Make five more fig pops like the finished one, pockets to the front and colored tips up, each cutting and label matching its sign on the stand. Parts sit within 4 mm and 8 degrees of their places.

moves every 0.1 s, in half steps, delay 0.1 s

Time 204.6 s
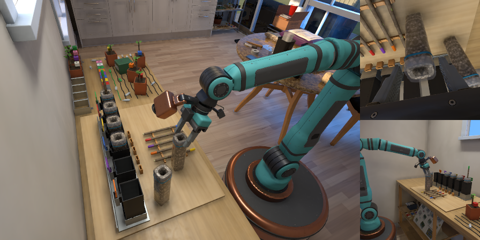C542 R510639373462591482543500410063

R496512498
hold
hold
R501498502500500500476
hold
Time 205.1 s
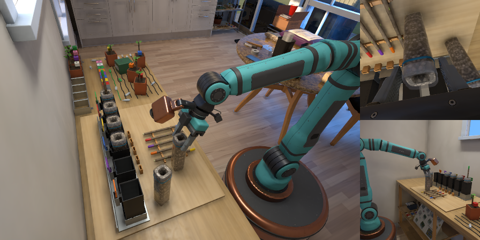C542 R509641372462591482543500410050

hold
hold
hold
hold
R503474501
R502448499
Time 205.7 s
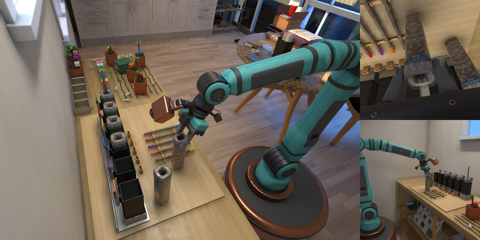C542 R509641372462591482543500410041

R499410498
R495386496
R485372491
R472370482
R452380469
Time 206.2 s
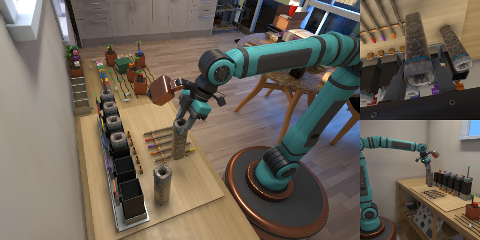C542 R507617371462591482543500410041

R433392460500502500500
R417410449500504500500
R405428442
R396448436498504501500
R391462432499504503500
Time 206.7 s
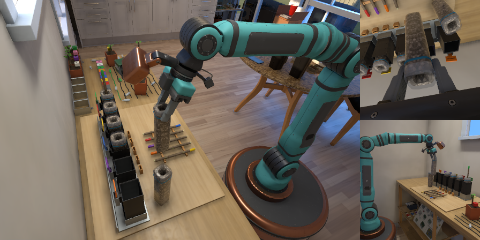C542 R489598360462591483541500409041

R391476432499504503500
R396488436
R414496449498504501500
R436500460
R467498479
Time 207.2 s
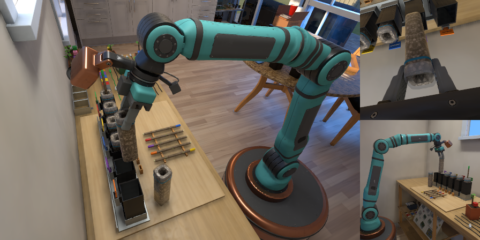C542 R467596346461591484538500408041

hold
hold
R502496503
hold
hold
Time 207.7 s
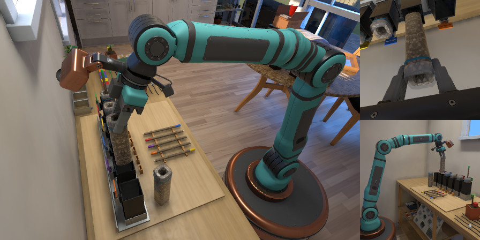C542 R465596345461591484538500408041

hold
R502510503
R502524503
R502538503
R502542503
R504552502
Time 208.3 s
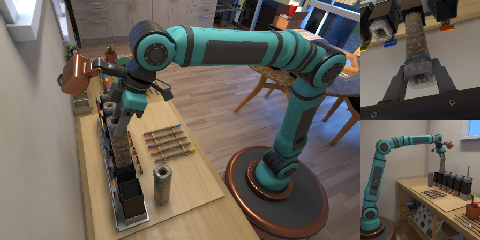C542 R465601345461591484538500408041

R504564502
R504578502
R502586503
R502592503
R502592503
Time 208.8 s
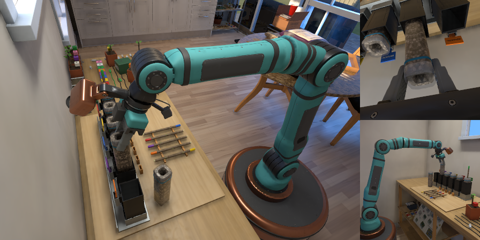C542 R465618345461590483538500408041

R504584502
R504572502
R504554502
R503538501
R504520502
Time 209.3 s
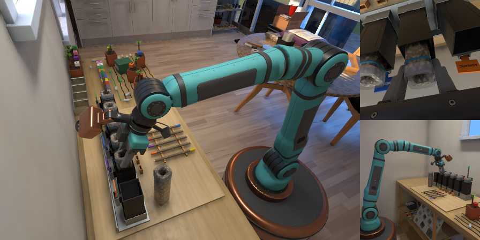C542 R465635345461590484538500408041

R501506502500500500511
hold
R501498502
hold
hold
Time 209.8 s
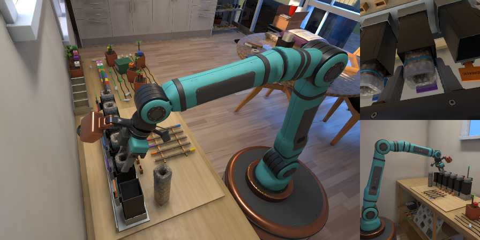C542 R465638345461591484538500408052

hold
R501476502
R501452502
R501420502
R504406502
R510412501500498500500
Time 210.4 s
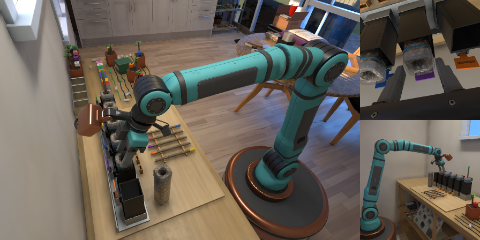C542 R465627345461591484538500408052

R522430500500494500506
R548460497500486500500
R575480494500478500500
R604502492500470500500
R620512491500464500505
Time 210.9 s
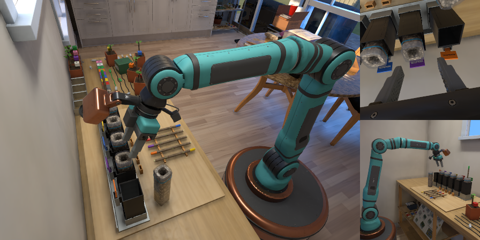C542 R477618344463591480549500413058

R625522490500462500500
R618524490500466500500
R595522493499472498500
R571518495499480498500
R539510498499488498500
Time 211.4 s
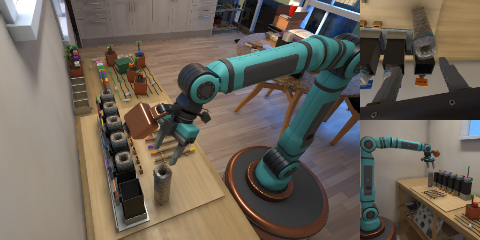C542 R500623342469591471568500427063

hold
R506498501
hold
hold
R496518493
R487540487
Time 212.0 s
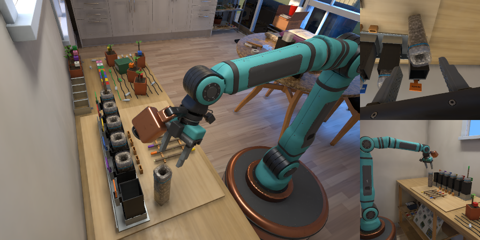C542 R502624342470591470570500429063

R479566478
R476574478
R479568478
R483552485
R492530491
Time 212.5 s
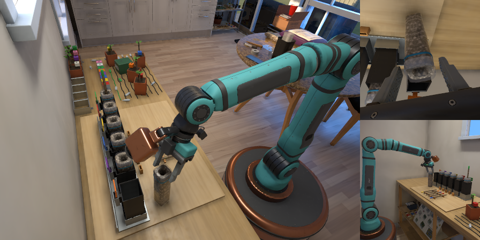C542 R497639337470591470570500429063

hold
hold
hold
R501496502500500500476
hold
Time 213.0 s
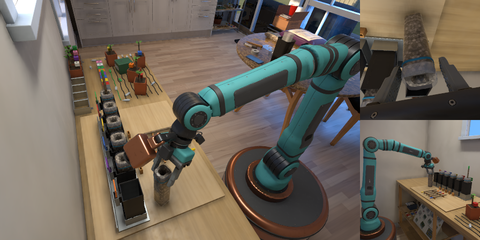C542 R497641336470591470570500429057

hold
hold
hold
hold
R501472502
R501444502
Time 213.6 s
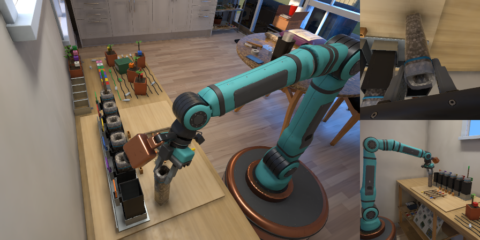C542 R497640336470591471570500429041

R501404502
R503378501
R500360500
R496356498500502500500
R484360494500508500500
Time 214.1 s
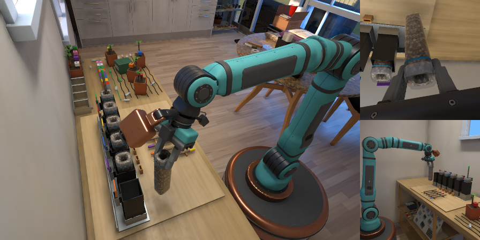C542 R496615336470591471570500428041

R471368485498514501500
R455390475498522501500
R440420467501528502500
R426458460500536500500
R420488457501540502500
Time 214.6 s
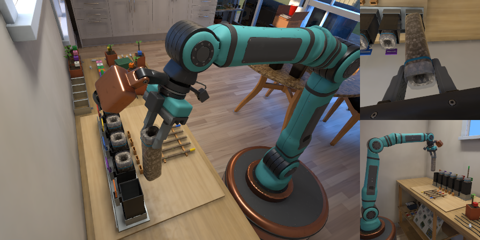C542 R486593330466591477556500417041

R427508461498536501500
R447516470499528503500
R471512485498516501500
hold
hold
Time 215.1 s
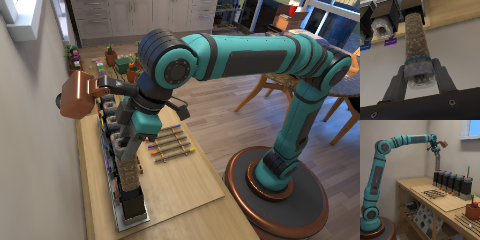C542 R475596324461591483539500408041

hold
R501512502
R501526502
R501538502
R502542503
R504552502
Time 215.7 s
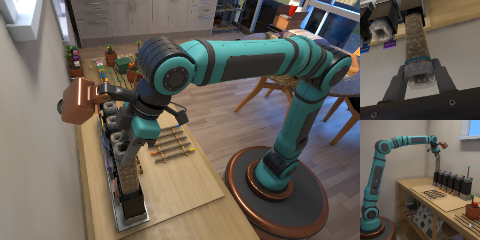C542 R474601324461591483539500408041

R502564503
R502578503
R502586503
R502592503
R502592503
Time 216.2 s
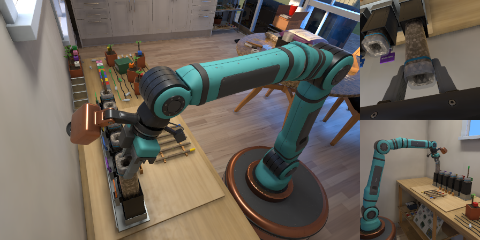C542 R474618324461591483539500408041

R502584503
R502574503
R502554503
R502538503
R502518503
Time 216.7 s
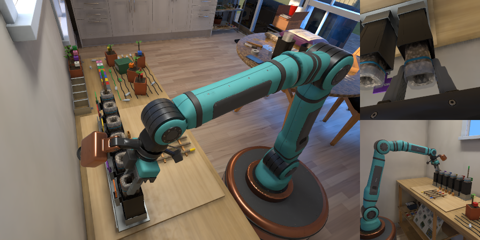C542 R474636324461591483539500408041

R501506502500500500511
hold
hold
hold
hold
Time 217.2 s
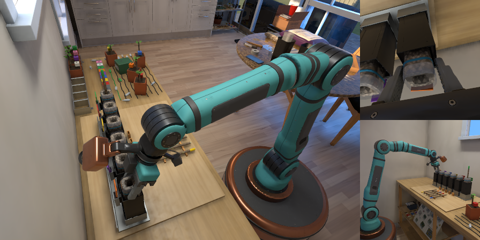C542 R474638324461591483539500408052

hold
R491494497499500506512
R477492491497500509500
R464490485496500512500
R457490482494500513500
R460490483494500513500
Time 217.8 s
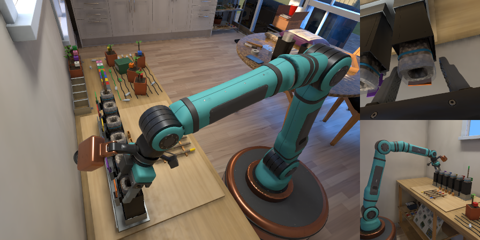C542 R469637322456588481539500408064

R467492486494500513500
R480492491
hold
hold
hold
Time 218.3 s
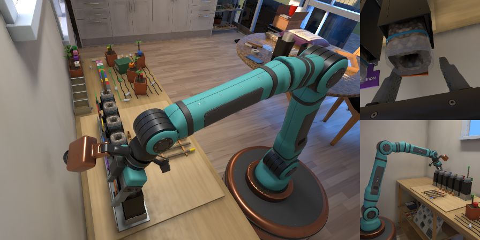C542 R464636319451585479539500408064

R502496503500500500473
hold
hold
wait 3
R501496502500500500513
hold
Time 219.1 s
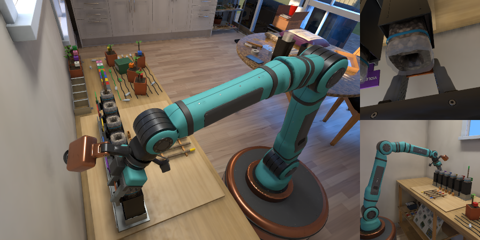C542 R464636319451585479539500408040

hold
R503498501
hold
hold
hold
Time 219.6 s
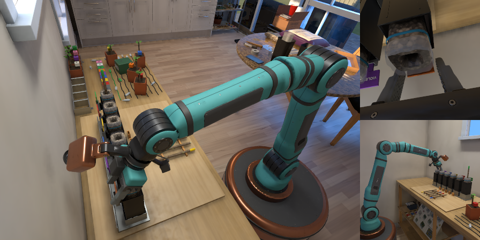C542 R464636319451585480539501408053

R502472503
R502448503
R502424503
R504424509
R510444530501500494500
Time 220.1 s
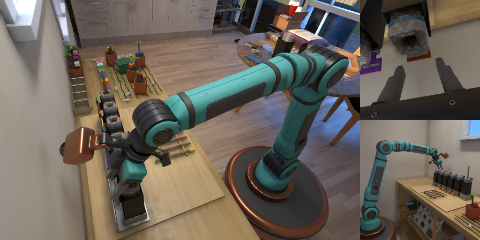C542 R464626320451585480539500408053

R518470557503500491491
R531496592505500485500
R540510617508500483485
R546520633509500480500
R546526637510500479493
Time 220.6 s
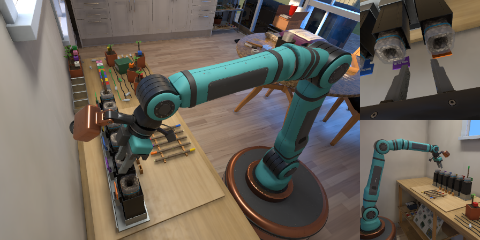C542 R470624339461590483540500408037

R544532638509500477500
R544534638509500477500
R544536638509500477500
R545538635510500479496
R545540635512500478500
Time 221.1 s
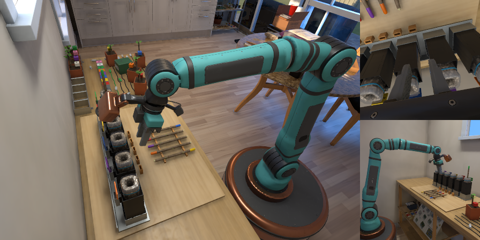C542 R479632369476596489540500408026

R545542635512498478500
R544546634511498476500
R544550634509500477500
R542556628510500479500
R541562619510500482500
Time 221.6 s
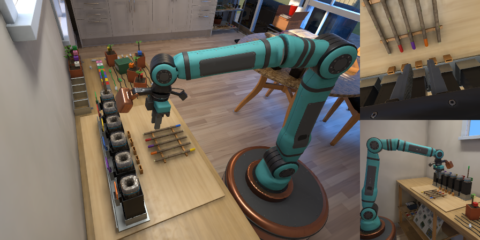C542 R488643398492600496540499409026

R531566592507500486500
R523568564505500490500
R511568531
R506562513
R504542502
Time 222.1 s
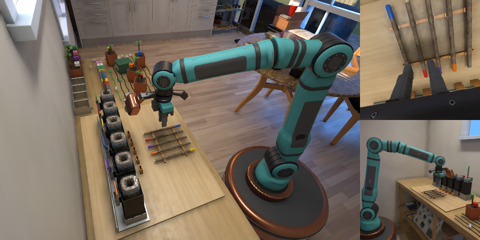C542 R493658412500600499541499409026

hold
R502502499
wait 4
R502498499
hold
hold
R502520499
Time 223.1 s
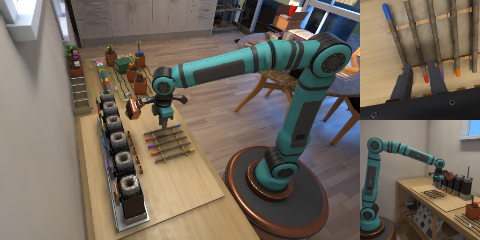C542 R493661412500600500541500409026

R502542499
R502568499502500499500
R500574500
R502568499
R502554499
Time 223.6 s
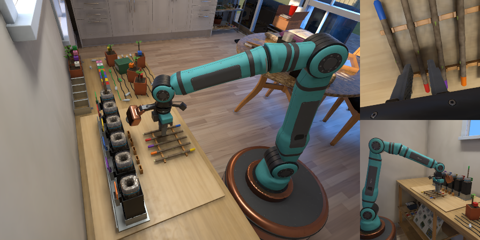C542 R492673412500600500541500409026

R502532499
hold
hold
R503496501
R503496501500500500483
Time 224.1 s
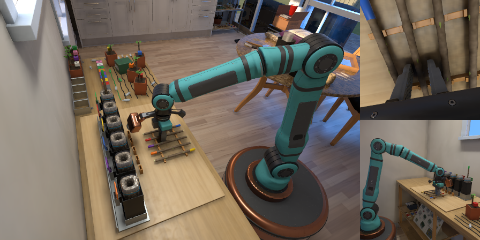C542 R493678411500600500541500409026

hold
hold
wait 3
R502474499
R502448499
R500408500
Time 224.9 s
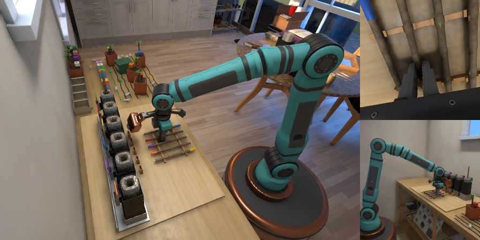C542 R493677411500600500541500409010

R500386500499500503500
R493374500497500507500
R482376498493500514500
R459378496488500529500
R438378493482498545500
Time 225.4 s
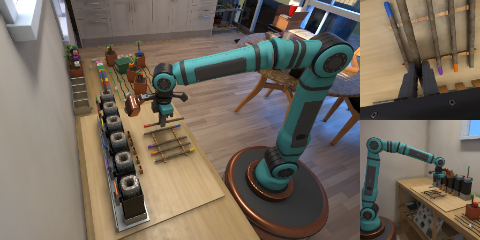C542 R490652411495600498541500409010

R421374492477498560500
R410376490473498568500
R401378488470500575500
R397380488469500577500
R398386490469500577500
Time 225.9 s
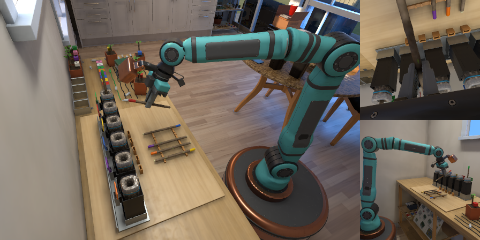C542 R472625409451585479541501409010

R404392491471500576500
R415406493472500571500
R427420495475500561500
R436434496478500555500
R443444497481500548500
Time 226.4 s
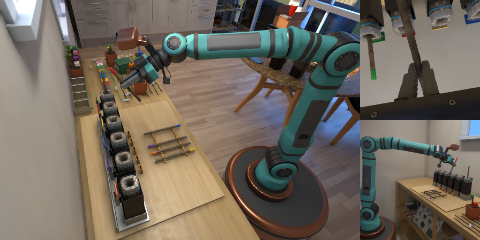C542 R452604406417544464541503409010

R446454497482500545500
R450460497482500543500
R456472498484500541500
R464490500487502535500
R477504501490502525500
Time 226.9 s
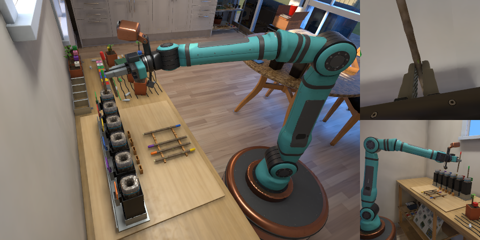C542 R441594405409509460540504409010

R488508500
hold
hold
hold
R500516500
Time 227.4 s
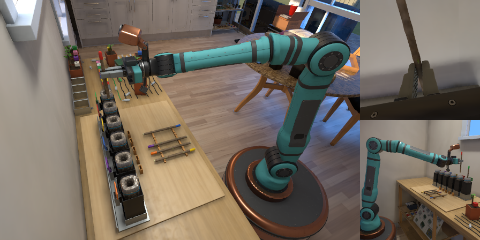C542 R438596405408501461539504408010

R500532500
R500548500
R502550499
R504560499500498500500
R504572499
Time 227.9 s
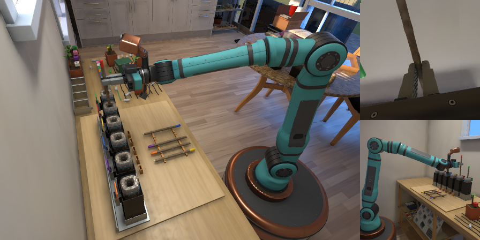C542 R438605405408501461539504408010

R503586501
R500588500
R500574500
R502552499
R502524499
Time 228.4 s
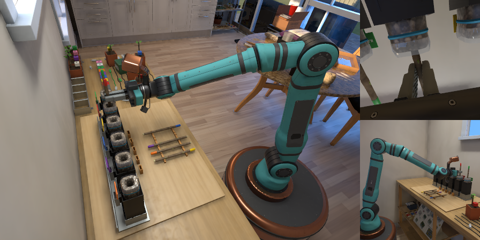C542 R438623406408501460540504408010

R502510499
hold
hold
hold
R502498499500500500516
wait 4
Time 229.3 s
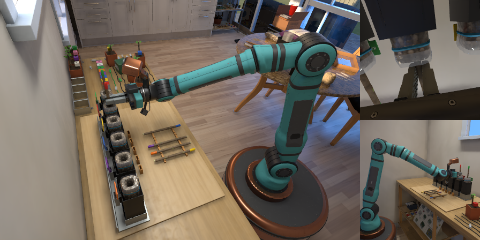C542 R438624405408501460540504408013

hold
hold
hold
R522496507
R541494516
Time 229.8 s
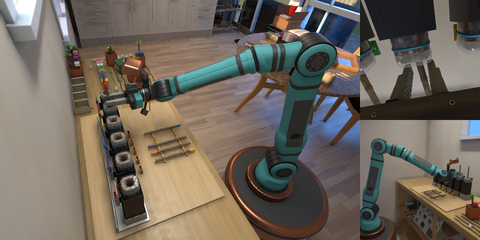C542 R438625406408501460540504408026

R551486519
R541474516
R523450509
R509420503
R504390499
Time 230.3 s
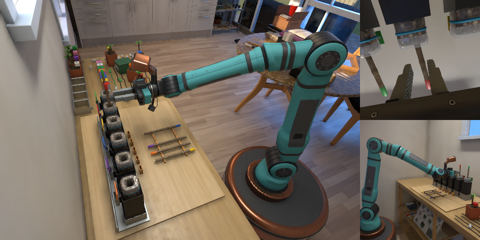C542 R446617409408501460540504408026

R503382498
R504396499
R508422502
R527466504501500497500
R551500505503502493500
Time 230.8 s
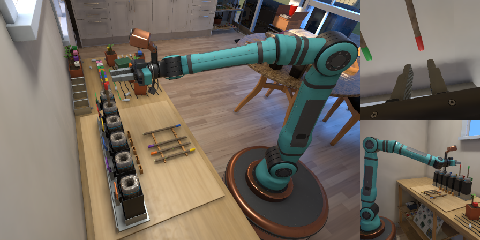C542 R447598409408501460540504408026

R581534500506502484500
R599558491509500477500
R611578483511500469500
R612590477513500465500
R611594473515500461500
